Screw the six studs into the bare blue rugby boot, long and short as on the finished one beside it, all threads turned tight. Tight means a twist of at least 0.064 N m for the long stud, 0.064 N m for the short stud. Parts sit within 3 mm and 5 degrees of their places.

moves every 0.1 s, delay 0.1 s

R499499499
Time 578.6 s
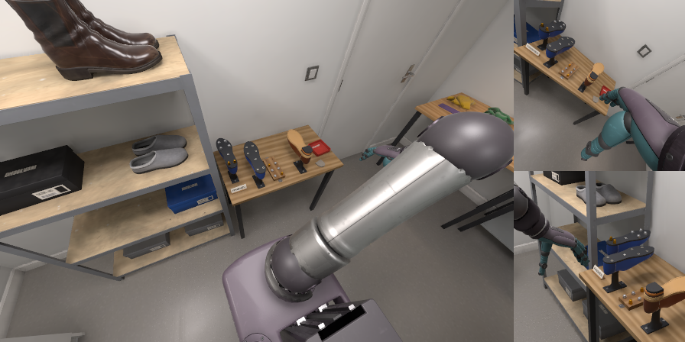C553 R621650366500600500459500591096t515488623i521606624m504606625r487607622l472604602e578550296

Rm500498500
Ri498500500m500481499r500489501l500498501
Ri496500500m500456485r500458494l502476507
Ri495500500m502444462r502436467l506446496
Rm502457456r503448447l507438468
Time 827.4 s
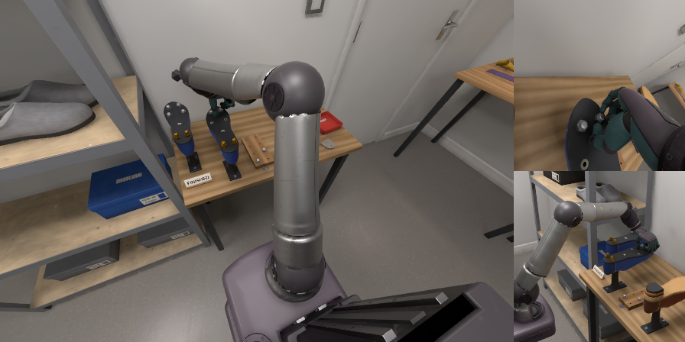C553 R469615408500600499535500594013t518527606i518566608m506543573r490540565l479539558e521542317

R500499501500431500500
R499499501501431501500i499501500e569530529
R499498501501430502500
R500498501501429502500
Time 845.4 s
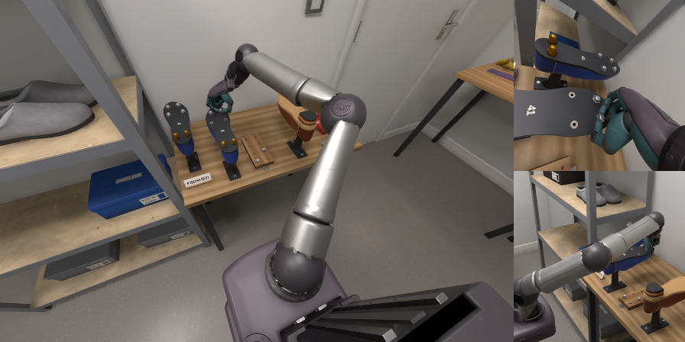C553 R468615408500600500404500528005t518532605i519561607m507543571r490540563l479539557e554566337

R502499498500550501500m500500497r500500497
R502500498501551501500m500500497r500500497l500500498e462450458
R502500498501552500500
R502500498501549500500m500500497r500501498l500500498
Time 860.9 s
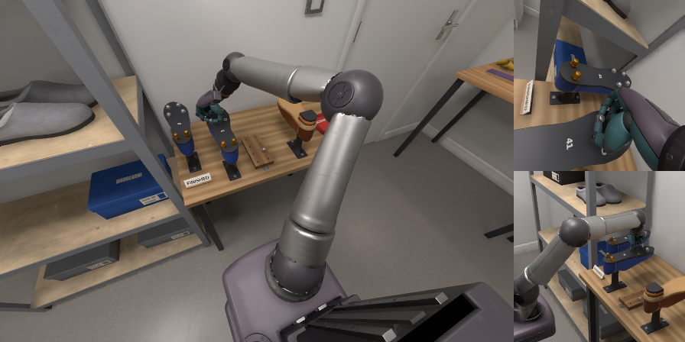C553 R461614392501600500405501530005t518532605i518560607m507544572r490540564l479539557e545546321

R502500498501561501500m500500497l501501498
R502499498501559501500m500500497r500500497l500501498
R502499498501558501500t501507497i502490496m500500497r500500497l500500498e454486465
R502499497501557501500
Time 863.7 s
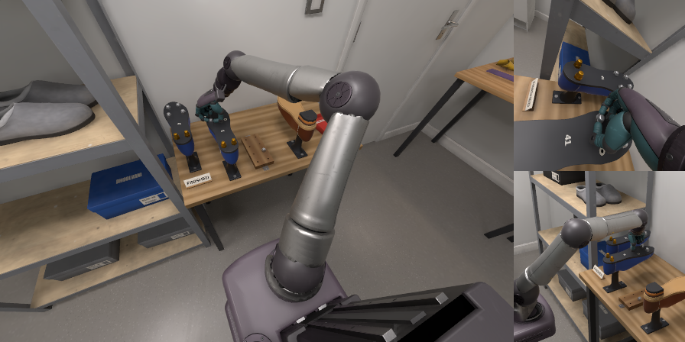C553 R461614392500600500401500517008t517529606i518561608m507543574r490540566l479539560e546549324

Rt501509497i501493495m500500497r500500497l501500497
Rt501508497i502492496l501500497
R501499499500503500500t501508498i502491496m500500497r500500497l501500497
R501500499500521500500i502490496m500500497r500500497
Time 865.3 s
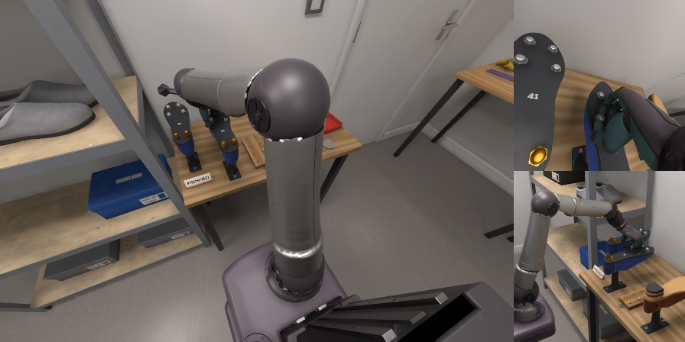C553 R462614391499600498516502599005t518533606i518561608m507544563r490541557l478541551e512534299

R501500498501523499500t500499500i500501500m500500501
R501500499500487499500t500496500i500504500
R502500500500458500500t500494502i500505500
R502499500500442500500t500496501
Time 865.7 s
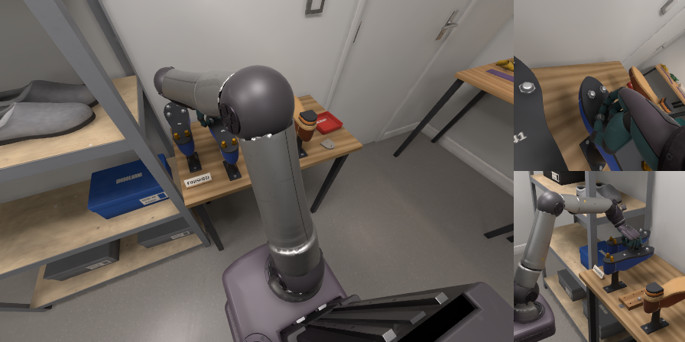C553 R462615391500600500556500583007t518532606i518563608m507544563r490541557l478541551e506537303

R502498500501438500500i499502500m500499503r500499502l500499502
R500498500501440500500m500499507r500499506l500499503e539493494
R500498501501442501500t499500500m500499507
R500498501501444501500m500500505
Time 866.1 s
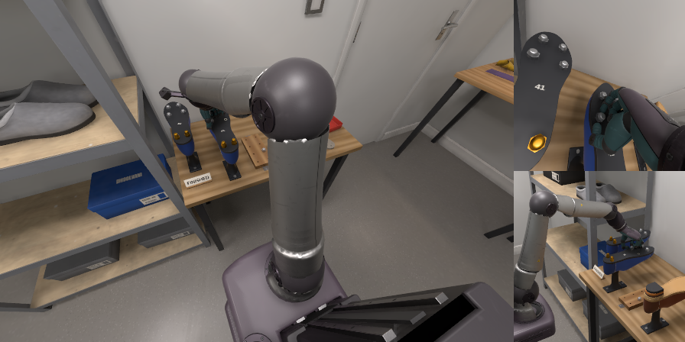C553 R462615391501600499495502600012t518528607i517566608m507544566r490540559l478540553e517533298

R501499502501444501500r500500502l501500502
R500499502501444501500r500500502
R500498501501441502500i500501500e553525547
R499498501500436502500l500500502
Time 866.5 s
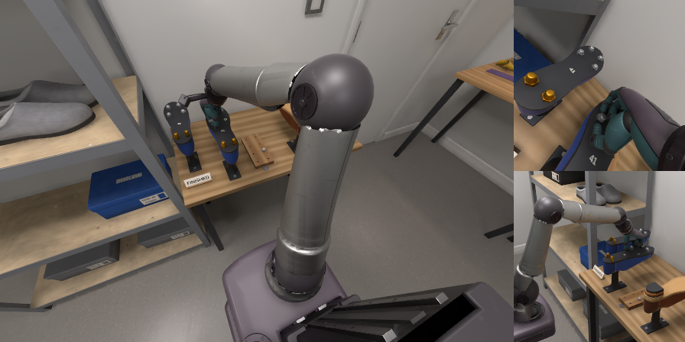C553 R462615391502600499444502583012t517528607i517566607m507543571r490540563l478540555e530535304

R500497501500437502500t500505500i500496501m499500503r500500502l500499504
R501497501500452502500
R501497500500471502500
R501498499500486502500t500498500i501495500
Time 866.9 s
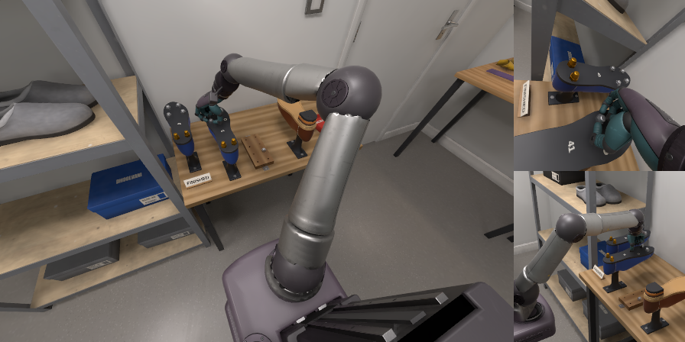C553 R461615392501600500403501525008t517530607i518564608m506543573r490540565l479539559e543546321

Ri501494500
hold
R501500499500506500500t500502499i500498498
R502500499500527500500t501506497i501495496m500500498r500500498l500500498
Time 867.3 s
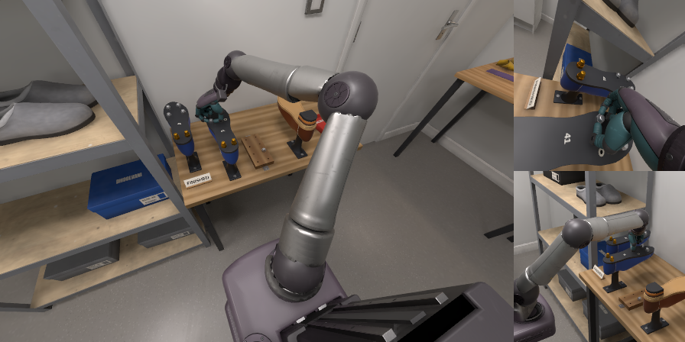C553 R461614392500600500401500512008t517529607i518560609m506543574r490540566l479539560e545549325

R502500499500548499500t501509496i501492495m500500497r500500497l501500497
R503499498500560500500t501508496
R503499498500562500500t501508497i502490495m500500497r500500497l501501497
R503499497501560501500m500500497r500500497
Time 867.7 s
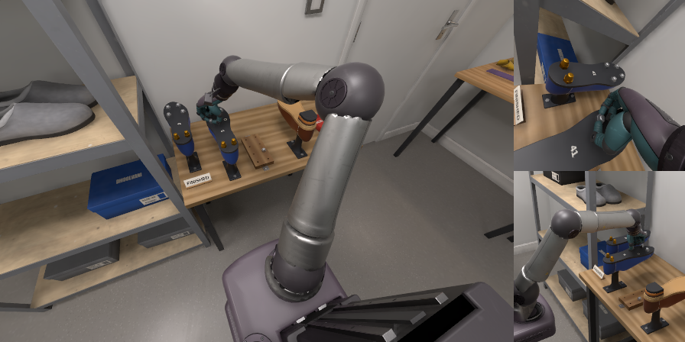C553 R461615392501600500409501542005t518532606i518560608m506543572r490540564l479539558e539540313

R502498498502558501500m500500497l500500498
R502497498502556501500m500500497r500500497l500500498
R502497497502557501500e462496482
R502497497502559500500i501490496m501500497r500501497l500501498
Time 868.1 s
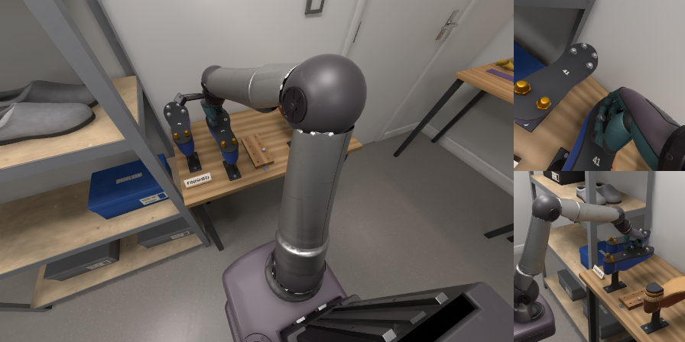C553 R462615392501600498461502592004t517533606i519560607m506543568r490540560l479540555e523533300

R502498498502563500500
R501498498502568499500m500500497l500501498
R501498497503561499500t500504498i501494497m500500499l500500499
R501498497502542499500t499501500i500499500m500500501r500499501l500499501
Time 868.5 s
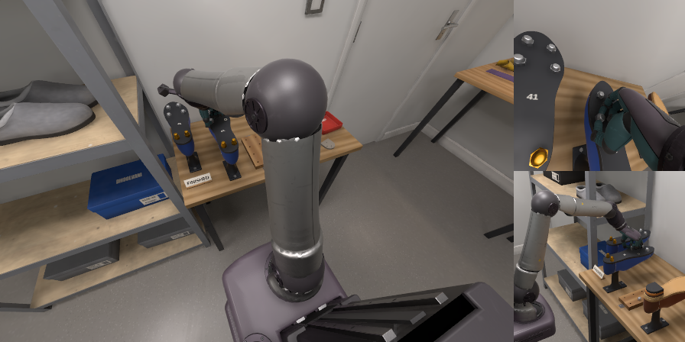C553 R462615391499600498527502596004t518533606i518560608m507543565r490541558l479541553e512534299

Rt500498500i500502500m500500502l500499501
R502498498501509500500t500496500i500504500
Rt500494500i500505499m500500503r500500502l500500502
Ri499505499m500500505r500500502
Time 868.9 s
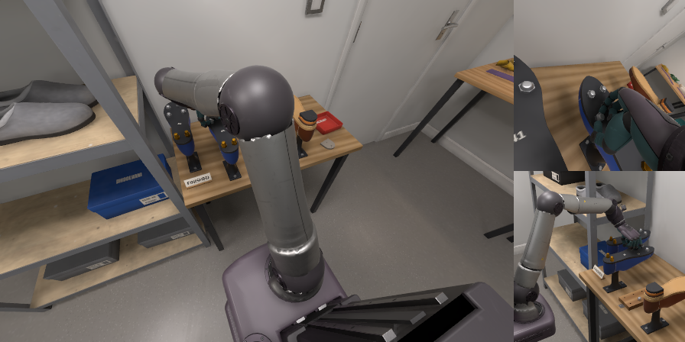C553 R462615391500600500559500581007t518531606i518563608m507543566r491540559l478540553e505537302

Rm500500506r499501504
Ri500501500m500500505r500500504l500500502
R501499500r500500504
Ri500499500m500500502r500500502
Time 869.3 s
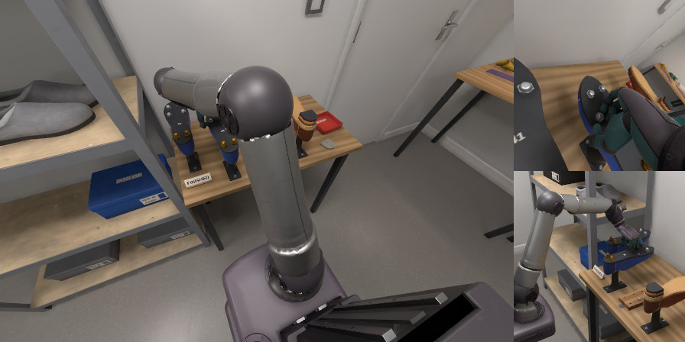C553 R462615391500600500560500580014t518527606i517567607m507543572r490540562l478540555e504537303

R501499500500498500500r500500502l500500502
R501499500500479500500
R501499500500457500500
R502499500500443500500r500500501l501499502
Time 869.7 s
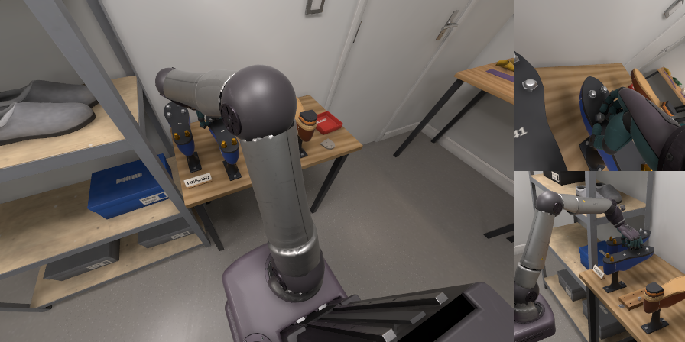C553 R462615391500600500551500586013t518527606i517567608m507543574r490540565l478540558e505537302

R502499500500440500500
R501499501501441500500l501500501
R501499501501443500500
R501498501501444501500e540502514
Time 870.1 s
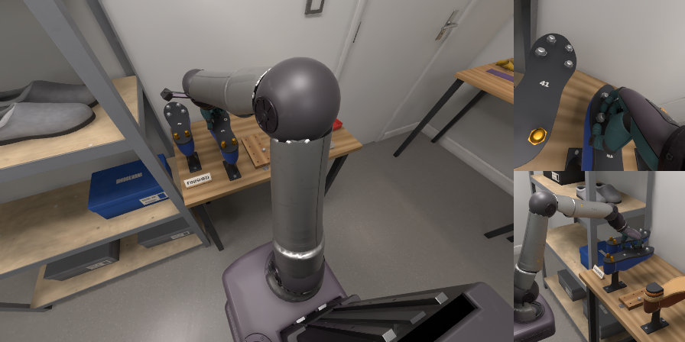C553 R462615391501600498488502599013t518527606i517567608m507543574r490540566l479539559e516533298

R501498502501445501500
R501498502501444501500
R500498502501442502500
R499497501500437502500e553536557
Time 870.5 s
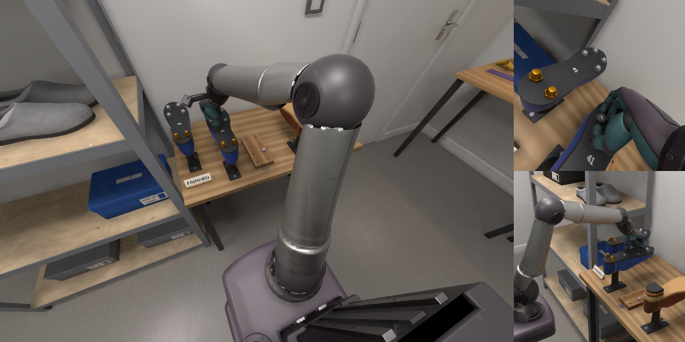C553 R462615392502600499433502574013t518527606i517566607m507543574r490540566l479539559e529534304

R500497500500434502500t500505500i501496501
R501497501500447502500
R502497500500466502500i501495500
R501498500500483502500t499498500i500495500
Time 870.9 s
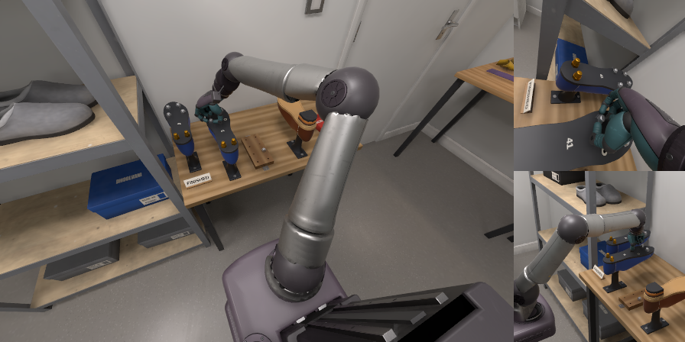C553 R461615392501600500402501518008t518530606i518563608m507543574r490540566l479539559e543546321

Ri500495500
Rt500499499i500499499
R501500499500501500500t501504498i501496497m500500498r500500498l500500499
R502500499500520500500t501508497i501494496m500500497r500500497l500500497
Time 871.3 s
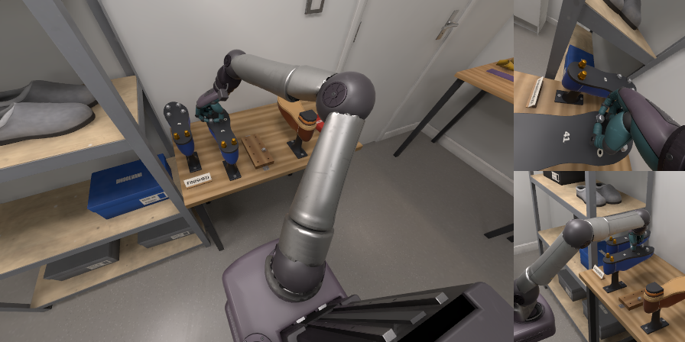C553 R461614392500600500400500509008t517529606i518560608m507543574r490540566l479539559e545550325

R502500498500543500500t500508497i501492496m500500497
R502500498500558500500t500508497i501491496m500500497r500500497
R502500498500562500500m500500497r500500497l501501498
R503500498501561501500i502490496m500500497l501501498
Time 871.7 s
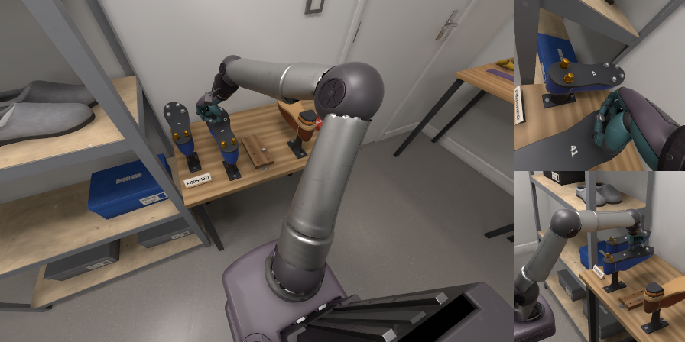C553 R461615392501600500413501550005t517532605i518560607m507543570r490540563l479539556e540542316

R503500497501558501500t501507497m500500497r500500497l501501498
R502499497501556501500m500500497r500500497l500500498
R502499497501556501500
R502499497501557501500m500500497r500501497l500500498
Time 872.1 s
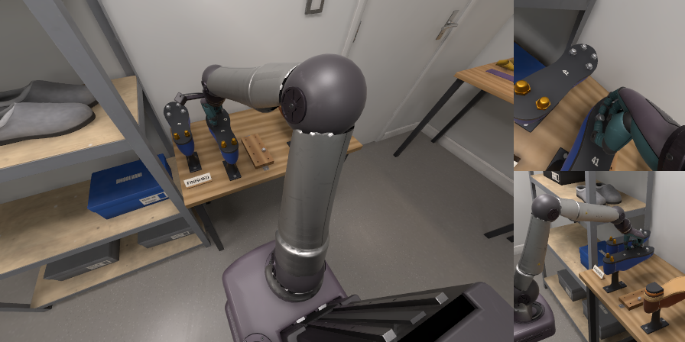C553 R462614392501600499460502592004t518533606i518561608m507543566r491540559l479540553e525533300

R502499497502559500500e465504498
R501499497502564499500
R501499497502566499500t500505498i501492496m500501499l500501499
R501499497502550499500t500502499i500497499m500500501l500501500
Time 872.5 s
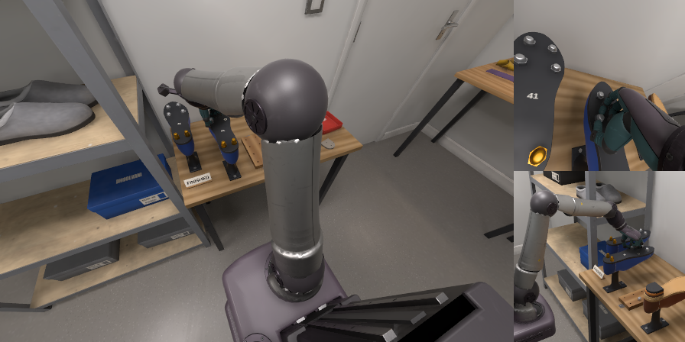C553 R462614391500600499525502597004t518533606i519561608m507543564r491541557l479541552e513534298

R501499498502526499500t500499500i500501500r500500501l500500501
R501499499501490500500t500496501i500503500
R501499500500460500500t500494501i500505500
R501499500500444500500t500495500
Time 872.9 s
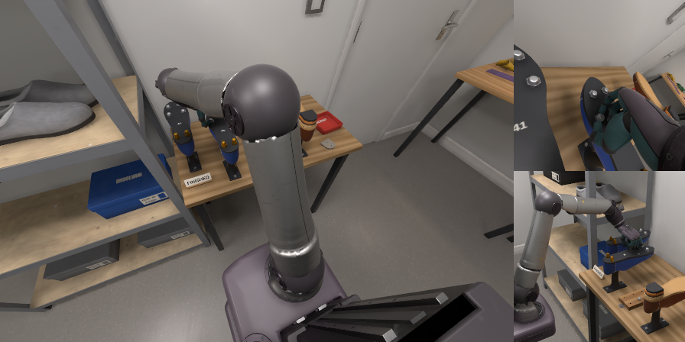C553 R462614391500600500550500586006t518532606i518562608m507543565r491541558l479541552e506536301

R501499500500440500500t499498500m500500502r500499501l500499501
R501499500501441500500m500500505r500498503l501498503
R501499501501443500500i499501499m500500506r499500506
R501499502501445501500m500500505r499501504
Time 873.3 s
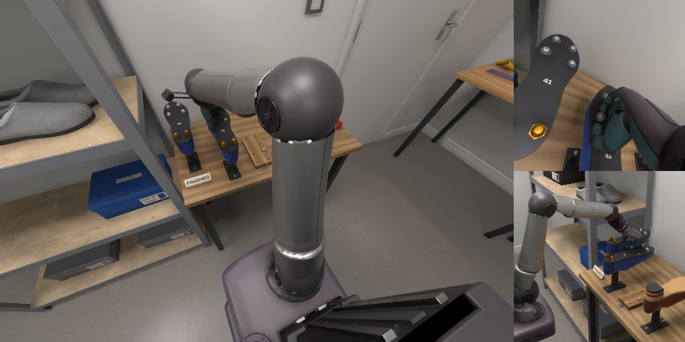C553 R462615391501600498490502600013t518527606i518566608m507543567r491540559l479540554e517533297

R500499502501444501500r500501503l500500502e545509529
R500498502501443501500r500500501
R500497502501440502500
R500497501500435502500l500500501
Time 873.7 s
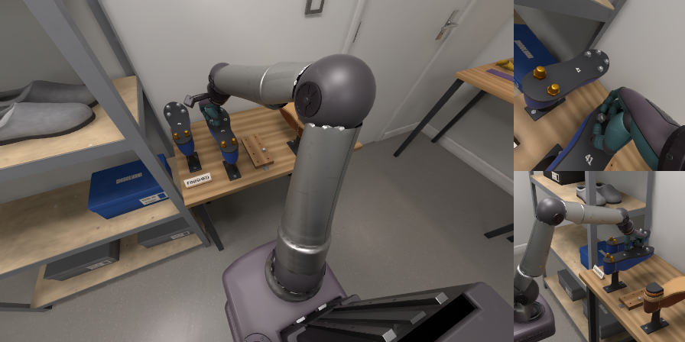C553 R461615391502600499429502570013t518527606i517566607m507543572r490540564l479539557e529535304

R500497501500435502500t500505500i500496501m500500503r500500502l500500503
R501497501500449502500
R501497500500469502500i501495500
R501498499t500498500i501495500
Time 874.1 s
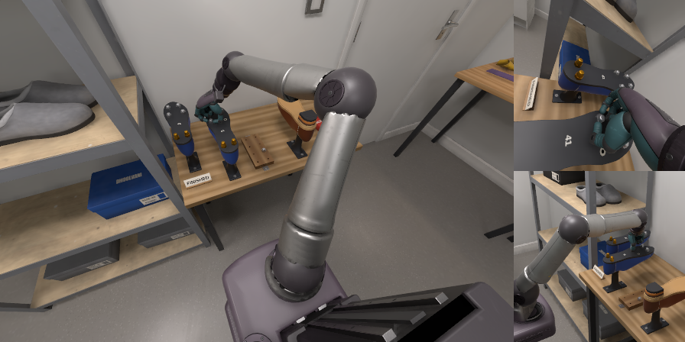C553 R461615392501600501401501513007t518531607i518563608m507543574r490540566l479539559e542546322

R501499499499494501500i501495500
Ri500499500
Rt500503499i500497498m500500499r500500499l500500499
R501500499500500500500t501507497i501494496m500500497r500500497l501500497
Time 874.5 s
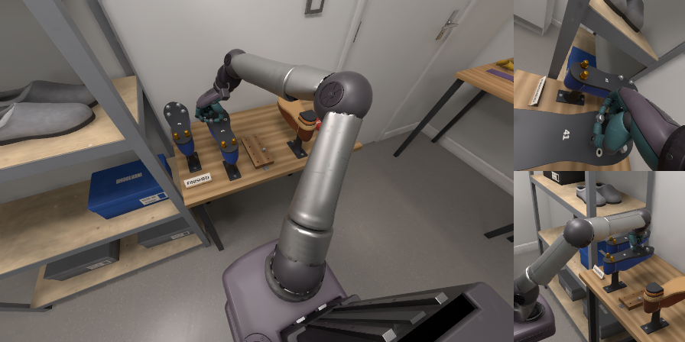C553 R461614392500600500400500505008t518529607i518561608m507543575r490540566l479539560e544550326

Rt501509496i502492495
Rm500500497r500500497
R501499499500505500500t500508497i501490496m500500497r500500497l501501497
R501499498500525500500i501490496m500500497
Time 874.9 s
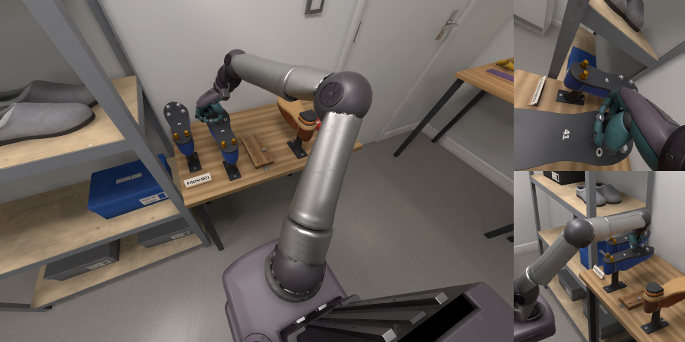C553 R461615392500600500400500505005t518532605i519560607m507543571r490540562l479539557e544550326

R502500498500547500500m500500497r500500497
R502501498500560500500m500500497r500500497l500500498
R502501498501564500500i502490495m500500497l500500498
R503501498501562500500
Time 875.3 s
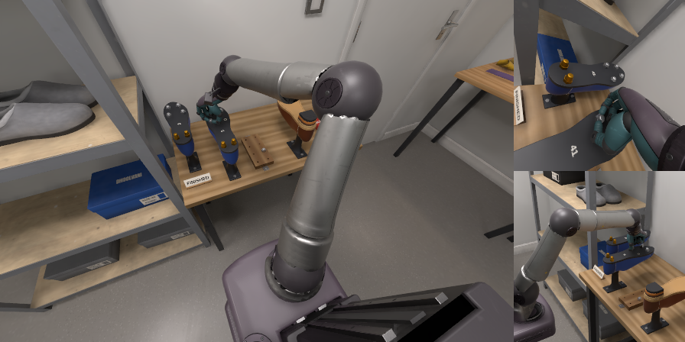C553 R461615392501600499414501550005t517533606i518560608m507543567r491540559l479540554e539541315

R503501498501558501500m500500497r499501498l500501498
R502501497501556501500
R502500497501555501500
R502500497501556500500m500501499r500502499l500501499e465500488
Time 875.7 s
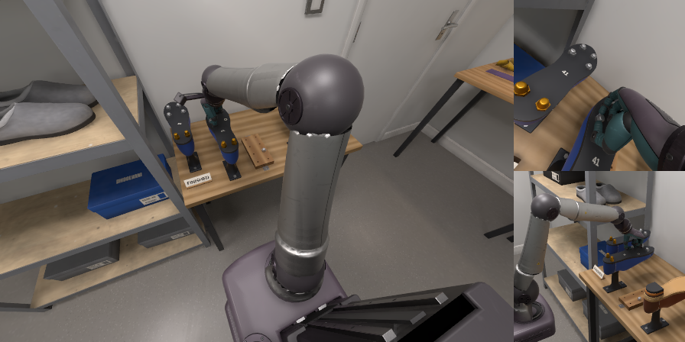C553 R462615392500600499462501592004t518533606i518561608m507543564r490540557l479541552e524533300

R502500497501558500500
R502500497502564499500
R501500497502563499500t500505498i501493497
R501500497502546499500t500501499i500498499r500499500
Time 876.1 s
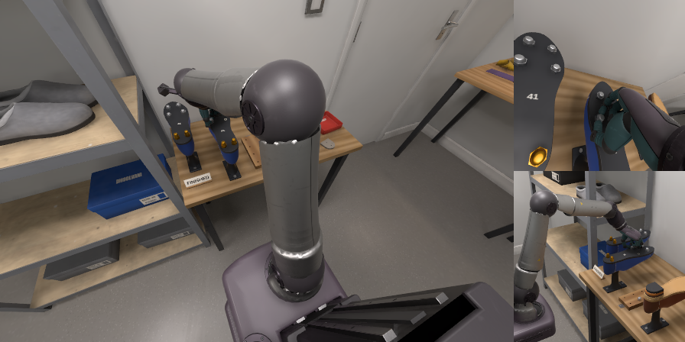C553 R462614391499600499525502597005t518533606i518561608m507544563r490542556l478542551e512534298

R501500498501519499500t500498500i500502500
R501500499500483499500t500496501i500504500
R501500500500456500500t499494501i499505500
R501499500500443500500t499497500
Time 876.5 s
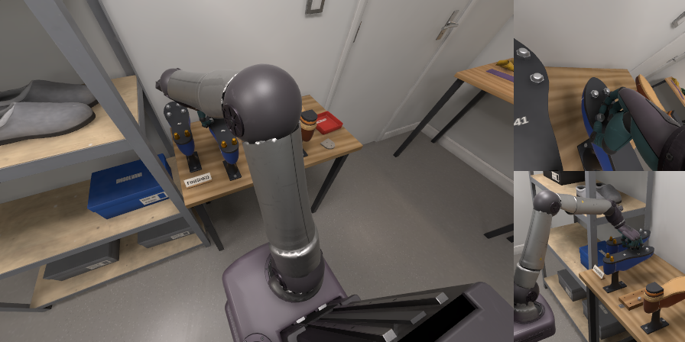C553 R462615391500600499540501592009t518530606i518564608m507544563r490541556l478542551e507536300

R501499500501441500500m500499502r500500502l500499501
R501499501501443500500i500502500
R501499501501446501500i500501500
R501499502501447501500m500500501l501500501e540504520
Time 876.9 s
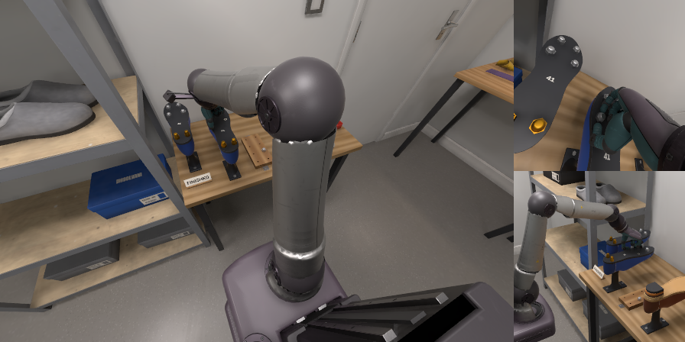C553 R462615391501600499477502597012t517528606i517566607m507543565r490541558l478541552e517533297

R500499501501446501500
R500499501501444501500i500501501
R499498501500441501500
R499498500500435502500
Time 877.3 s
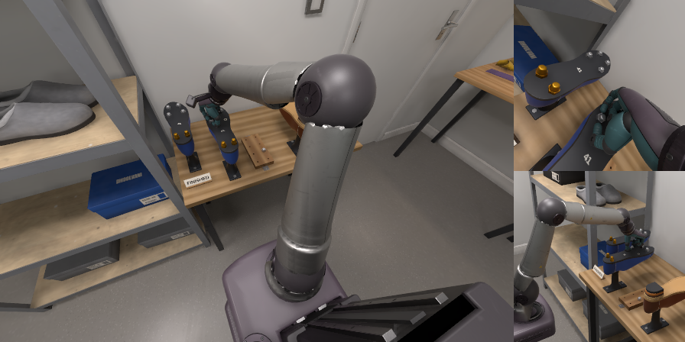C553 R462615392502600499432502573012t517528606i517566607m507543566r490541558l479541552e530535305

R500498500500435502500t500505500i500496501m499500509r500499508l500498507e539546564
R501498500500452502500
R502498500500472502500t500502500i500495500l500499506
Rt500498500i501495500
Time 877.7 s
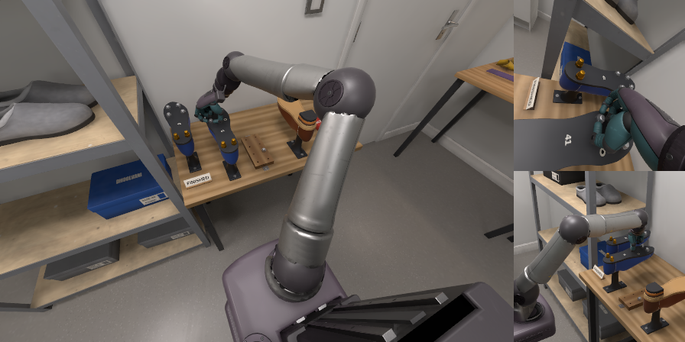C553 R461615392500600500401500512007t517531606i518564608m506543573r490540565l479539559e542547322

Rt500497500i501495500
Ri501495500
R501500499500505500500t500501499i500498498m500500499
R501500499500525500500t500505498i500496497m500500497r500500498l500500498
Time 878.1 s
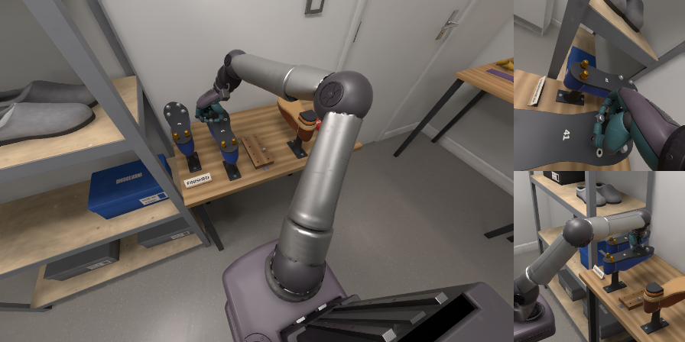C553 R461615392500600500400500505008t517529606i518560609m506543574r490540566l479539560e543549325

R502500499500546500500t501509497i501493495r500500497l501500497
R503500498500560499500t501508497i502492496m500500497
R503500498500564500500t501509497i502491495m500500497r500500497l501501497
R503500498501562501500m501500497r500500497
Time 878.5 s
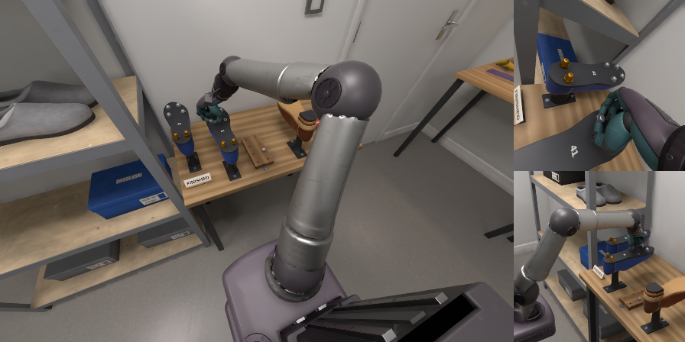C553 R461615392501600499414501550005t518532605i519560608m506543571r490540563l479539557e538541315

R503499497501559501500i501490496m501500497l500500498
R502499497501556501500m500500497r500500497l500500498
R502499497501555501500t500507497m500500497l500500498
R502499497502556500500
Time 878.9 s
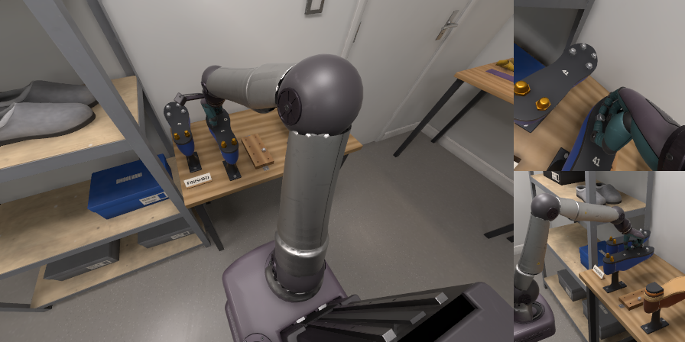C553 R462615392500600498461502592004t518533606i518561608m506543567r490540560l479540554e523533300

R502499497502558500500m500500497r500501497l500501498
R502499497502564500500e461510509
R501499497502563499500t500504498i501493497m500500499r500500499
R501499497502546499500t500501499i500498499m500500501r500499501l500499501
